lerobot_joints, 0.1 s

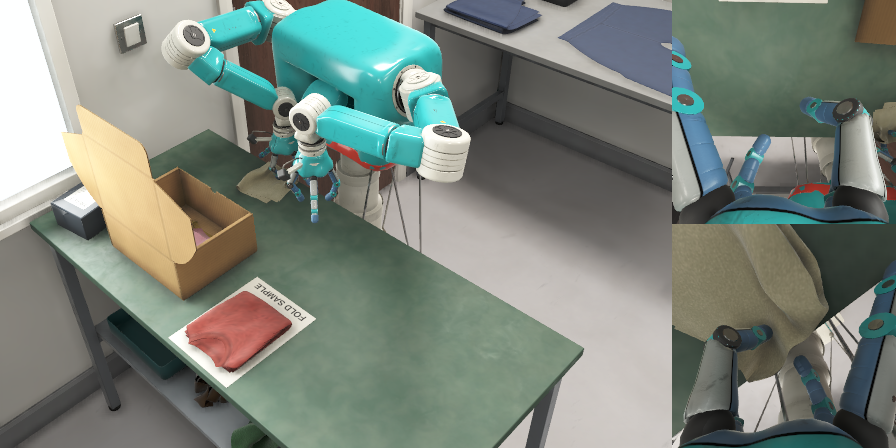R joints 106 18 -115 141 -121 57 146, 188 -94 15, 7 1 -100, -99 -9 -7, 34, tips 0 -24 123, 97 0 108, 0 24 123, -94 0 111. L joints 85 73 -65 128 -76 91 34, 357 242 211, 1 0 -100, 77 -64 1, 45, tips 0 29 123, 96 0 109, 0 -29 123, -94 0 111. Torso joints 416. Base. Camera 1192 1290 1257, -50 -58 -64, -74 67 -3
{"right_j1.pos": 105.9, "right_j2.pos": 17.6, "right_j3.pos": -115.4, "right_j4.pos": 141.5, "right_j5.pos": -120.7, "right_j6.pos": 56.9, "right_j7.pos": 146.3, "right_grip.pos": 27, "right_thumb_x.pos": 0.0, "right_thumb_y.pos": -24.0, "right_thumb_z.pos": 123.3, "right_index_x.pos": 96.5, "right_index_y.pos": 0.0, "right_index_z.pos": 108.3, "right_middle_x.pos": 0.0, "right_middle_y.pos": 23.7, "right_middle_z.pos": 123.1, "right_ring_x.pos": -93.9, "right_ring_y.pos": 0.0, "right_ring_z.pos": 110.6, "left_j1.pos": 85.0, "left_j2.pos": 72.9, "left_j3.pos": -64.6, "left_j4.pos": 127.8, "left_j5.pos": -76.4, "left_j6.pos": 91.2, "left_j7.pos": 34.0, "left_grip.pos": 36, "left_thumb_x.pos": 0.0, "left_thumb_y.pos": 29.4, "left_thumb_z.pos": 122.9, "left_index_x.pos": 96.0, "left_index_y.pos": 0.0, "left_index_z.pos": 108.5, "left_middle_x.pos": 0.0, "left_middle_y.pos": -29.3, "left_middle_z.pos": 123.4, "left_ring_x.pos": -93.8, "left_ring_y.pos": 0.0, "left_ring_z.pos": 110.7, "t1.pos": 415.7, "forward.pos": 0.0, "left.pos": 0.0, "turn_left.pos": 0.0}

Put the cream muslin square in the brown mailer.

{"right_j1.pos": 106.0, "right_j2.pos": 18.2, "right_j3.pos": -115.4, "right_j4.pos": 140.9, "right_j5.pos": -119.6, "right_j6.pos": 56.0, "right_j7.pos": 145.3, "right_grip.pos": 19, "right_thumb_x.pos": 0.0, "right_thumb_y.pos": -19.0, "right_thumb_z.pos": 123.3, "right_index_x.pos": 95.9, "right_index_y.pos": 0.0, "right_index_z.pos": 109.0, "right_middle_x.pos": 0.0, "right_middle_y.pos": 18.7, "right_middle_z.pos": 123.1, "right_ring_x.pos": -97.3, "right_ring_y.pos": 0.0, "right_ring_z.pos": 107.3, "left_j1.pos": 85.0, "left_j2.pos": 72.9, "left_j3.pos": -64.7, "left_j4.pos": 127.8, "left_j5.pos": -76.4, "left_j6.pos": 91.2, "left_j7.pos": 34.0, "left_grip.pos": 36, "left_thumb_x.pos": 0.0, "left_thumb_y.pos": 30.2, "left_thumb_z.pos": 122.8, "left_index_x.pos": 96.0, "left_index_y.pos": 0.0, "left_index_z.pos": 108.5, "left_middle_x.pos": 0.0, "left_middle_y.pos": -29.7, "left_middle_z.pos": 123.2, "left_ring_x.pos": -96.8, "left_ring_y.pos": 0.0, "left_ring_z.pos": 107.8, "t1.pos": 415.7, "forward.pos": 0.2, "left.pos": 0.0, "turn_left.pos": 0.0}
